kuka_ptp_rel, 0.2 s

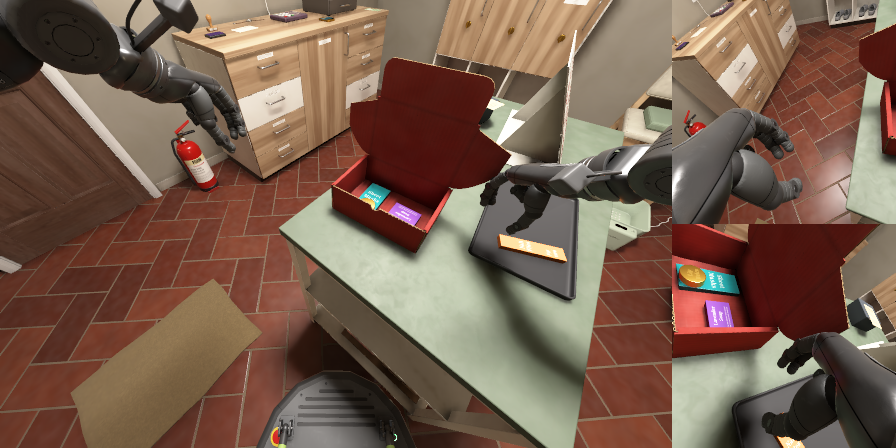R joints 109 82 -84 126 78 -70 36, 453 -316 117, 0 1 -100, 98 18 0, 56, tips 15 11 125, 24 83 125, 6 83 126, -10 40 66, -22 39 60. L joints 136 54 -106 105 91 -64 60, 548 193 219, 1 -26 -96, -100 -1 -1, 31, tips 15 -23 125, 24 -70 125, 6 -70 126, -10 -41 66, -21 -39 59. Torso joints 170. Base. Head 0 41. Camera 166 0 444, 62 0 -78, 1 -100 0

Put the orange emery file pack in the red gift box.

R: PTP_REL {A1 -1.09, A2 3.41, A3 0.22, A4 -0.46, A5 -2.68, A6 -1.53, A7 3.37}
R: GRIP(57.8)
L: GRIP(31.8)
